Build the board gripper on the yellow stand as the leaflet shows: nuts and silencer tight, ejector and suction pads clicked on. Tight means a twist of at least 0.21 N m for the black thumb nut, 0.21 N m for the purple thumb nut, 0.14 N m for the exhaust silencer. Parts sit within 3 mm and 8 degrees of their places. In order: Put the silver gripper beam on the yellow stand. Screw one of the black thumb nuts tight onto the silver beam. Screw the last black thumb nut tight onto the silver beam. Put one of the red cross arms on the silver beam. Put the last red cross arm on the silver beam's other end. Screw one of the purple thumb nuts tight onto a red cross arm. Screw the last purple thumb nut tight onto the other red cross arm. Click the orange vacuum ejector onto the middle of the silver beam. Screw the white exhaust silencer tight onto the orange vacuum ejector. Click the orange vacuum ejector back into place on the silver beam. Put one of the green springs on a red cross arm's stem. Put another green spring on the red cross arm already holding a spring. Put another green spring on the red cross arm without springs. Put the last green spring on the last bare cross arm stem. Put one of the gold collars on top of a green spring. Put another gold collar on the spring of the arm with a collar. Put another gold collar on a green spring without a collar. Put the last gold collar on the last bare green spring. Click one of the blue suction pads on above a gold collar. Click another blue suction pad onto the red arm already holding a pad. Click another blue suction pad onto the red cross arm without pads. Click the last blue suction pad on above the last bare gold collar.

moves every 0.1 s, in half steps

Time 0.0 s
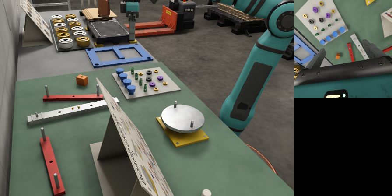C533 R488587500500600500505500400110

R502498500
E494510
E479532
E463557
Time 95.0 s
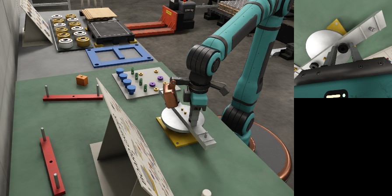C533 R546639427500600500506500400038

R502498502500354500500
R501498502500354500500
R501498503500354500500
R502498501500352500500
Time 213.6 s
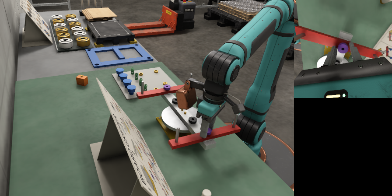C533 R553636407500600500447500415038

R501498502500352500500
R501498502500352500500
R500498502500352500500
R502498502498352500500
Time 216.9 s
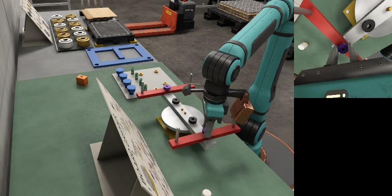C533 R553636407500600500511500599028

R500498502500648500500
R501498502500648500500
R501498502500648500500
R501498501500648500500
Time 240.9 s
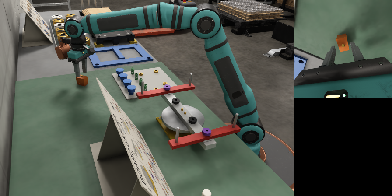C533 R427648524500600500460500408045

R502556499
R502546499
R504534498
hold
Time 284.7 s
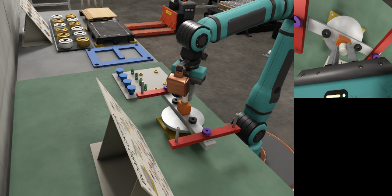C533 R540626443502600500581499442023

R497500500501646504500
R497500500502646504500
R499500502502648504500
R499500502501648503500
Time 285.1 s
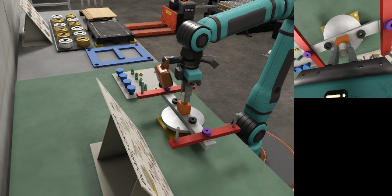C533 R539626443501600500513500401023

R500500502502648502500
R500500502502648502500
R498500501502648501500
R498500501501648502500
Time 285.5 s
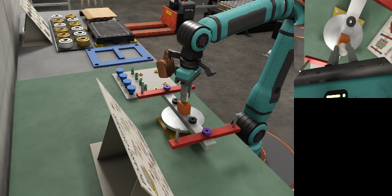C533 R539626443501600500436500423023

R498500501501648502500
R499500502500648503500
R499500502501646503500
R499500502501646502500
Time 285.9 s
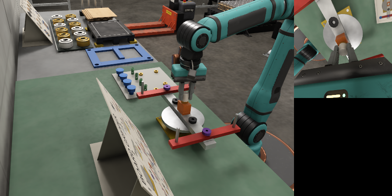C533 R539626443501600500401501485023

R500500500500648502500
R498500500501640504500
R498500501500602504500
R498500501499558503500
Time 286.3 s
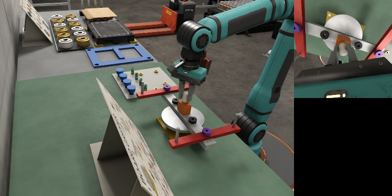C533 R539626442501600500424501565023

hold
hold
hold
hold
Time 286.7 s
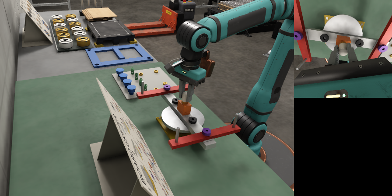C533 R539626442501600500431501573023

R500498503500500503510
hold
hold
R501498501
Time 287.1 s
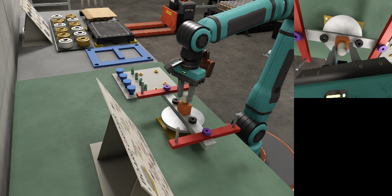C533 R539626443501600500432500573033

R503498500499474501500
R501498499500432500500
R501498501500392500500
R501498502501368502500
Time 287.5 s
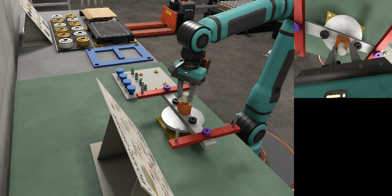C533 R539626443500600500418500558033

R501498502501358502500
R503498501500354500500
R502498500500354500500
R502498500500354500500
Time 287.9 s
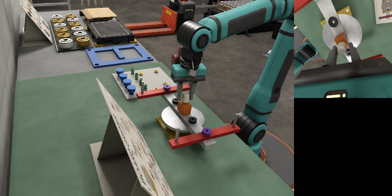C533 R539626443500600500404500473033

R502498501499354502500
R502498501499354502500
R502498501500354500500
R501498502500354500500
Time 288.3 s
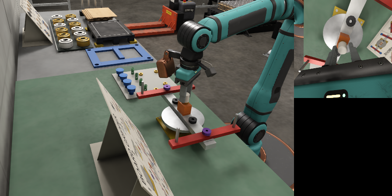C533 R539626443500600500453500412033

R501498502500354500500
R502498501500354500500
R502498502500354500500
R502498500498354500500
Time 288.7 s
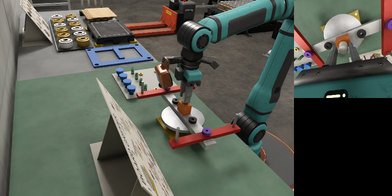C533 R539626443500600501532501405033

R502498501498354499500
R502498501500356500500
R501498501500380500500
R501498502500422500500
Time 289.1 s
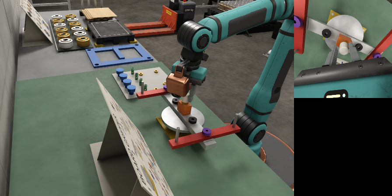C533 R539626443500600500590500456033

hold
hold
R502498499500496500484
hold
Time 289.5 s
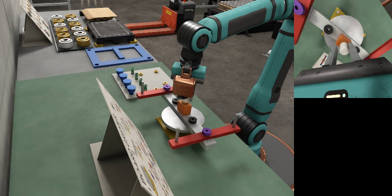C533 R539626443500600500596500471033

hold
hold
hold
hold
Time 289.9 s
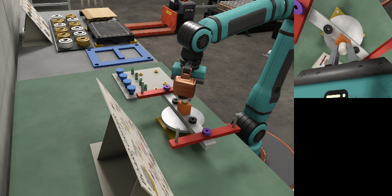C533 R539626442500600500596500471024

R501498502500526500500
R501498502500568500500
R501498502501610502500
R501498502501634502500
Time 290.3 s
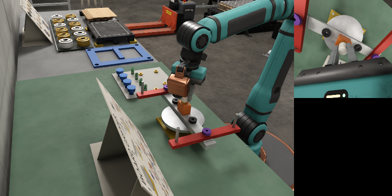C533 R539626443501600500588499453024

R501498502499644503500
R499498501500646503500
R499498502501646503500
R499498502501646503500
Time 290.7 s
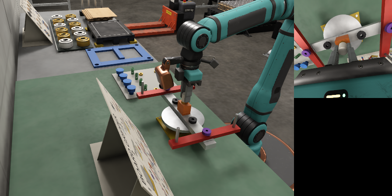C533 R539626443501600499519499402023

R500498502502648502500
R500498500502648502500
R500498500500648502500
R500498500500648500500
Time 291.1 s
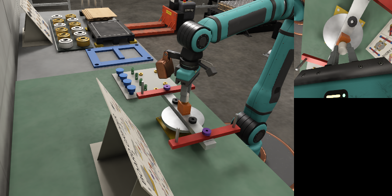C533 R539626443500600500441500419024

R502498499500624500500
R501498499500582500500
R501498498499542502504
hold
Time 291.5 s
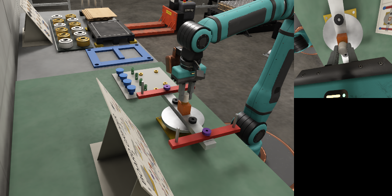C533 R539626443500600501409501459024

hold
hold
hold
R501498498497500501504
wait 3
R501498498497500501522
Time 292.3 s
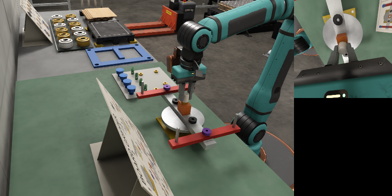C533 R539626443500600501407500463023

hold
hold
hold
R502502501500500500500
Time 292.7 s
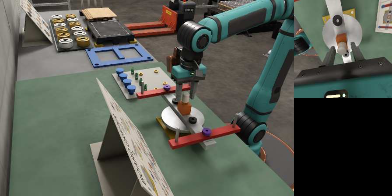C533 R539626443500600500407500463045

R504510501
R504526500
R504544500500502500500
R504552501
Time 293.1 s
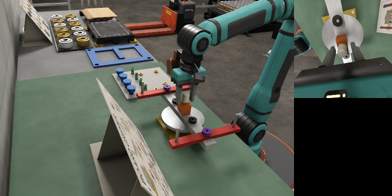C533 R539630442500600500407500463045

R504546501
R504532501
hold
hold
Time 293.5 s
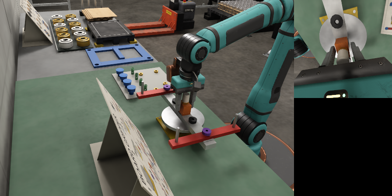C533 R540636442500600500407500464045

hold
R502498501500500500460
R502498501500500500460
R502498501500500500465
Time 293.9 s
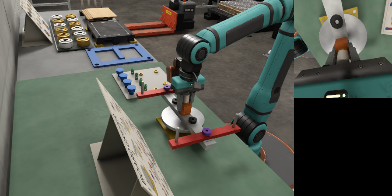C533 R540637442500600500407500464032

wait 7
R503492499
R503488499
R502494501
R502506501
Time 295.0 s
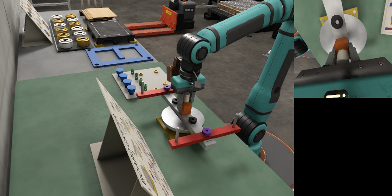C533 R540636442500600500407500464031

R502518501
R502522501
R502522501
R502520501
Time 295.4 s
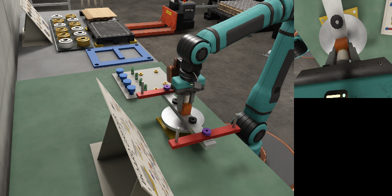C533 R540637442500600500407500464031

R502510501
R502502501
R502496501
R502490501
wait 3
R502490501500500500514
hold
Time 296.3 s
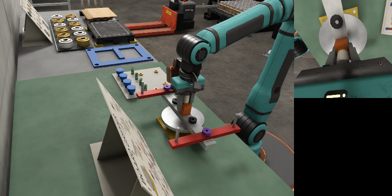C533 R540637442500600500407500464039

hold
hold
hold
hold
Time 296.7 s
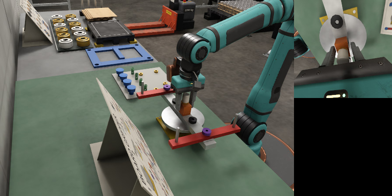C533 R540636442500600500407500464045

R502486501
R502472501
R502442501
R500418504500498500500
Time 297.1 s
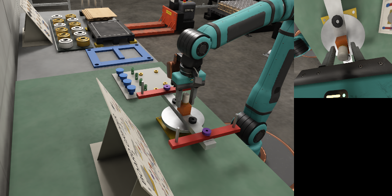C533 R540631442500600500407500464045

R492398520500490500500
R479396541500480500497
R463428569500466500500
R452468593500456500497
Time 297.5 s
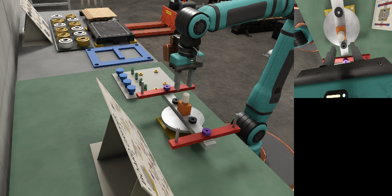C533 R537617448500600500410500455042

R444506608500448500500
R441530614502446501500
R440542616502444501500
R440548616502444501496
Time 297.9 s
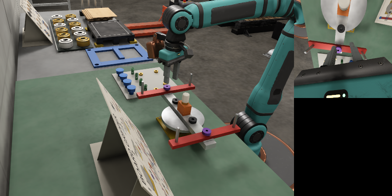C533 R526621467500600499430500429035

R443550616501444501500
R441552616501446501497
R441552617501446502500
R440550616501444502500
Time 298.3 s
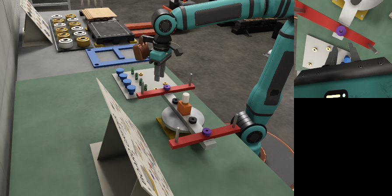C533 R517629485500600499454499411032

R441550616503444501500
R442550613503446501497
R448556602503452501500
R456558587501458502500
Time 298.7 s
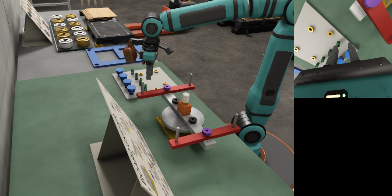C533 R507637502501600499482500402029

R472554559500472502500
R485544533
R495528513
hold
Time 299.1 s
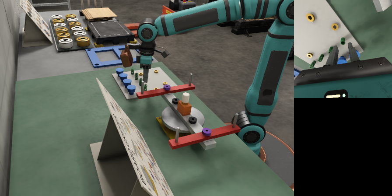C533 R504644508500600499491499400029

R502504500502498500500
hold
hold
hold
hold
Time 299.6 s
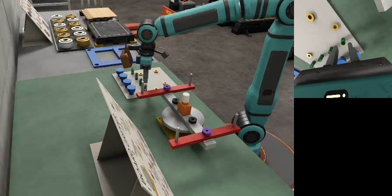C533 R504645508500600500492500400029

R504508500
R504520500
R504540500
R502552500
